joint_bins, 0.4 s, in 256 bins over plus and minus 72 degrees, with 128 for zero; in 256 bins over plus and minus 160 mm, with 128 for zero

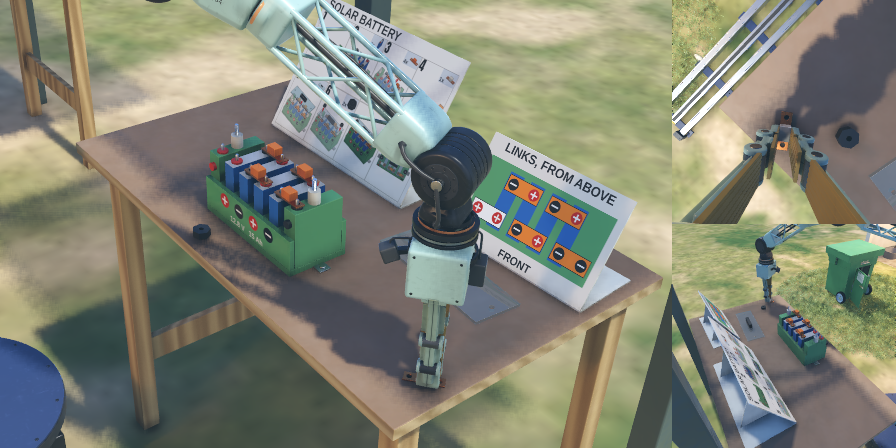R joints 65 75 47 0 57 -13, 476 -965 828, 0 -1 -100, 78 62 -1, 16. Torso joints 231. Base. Camera -320 -1713 1787, 53 65 -55, 79 -61 3

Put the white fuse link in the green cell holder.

127 118 142 128 124 135 1 128 128 128 128
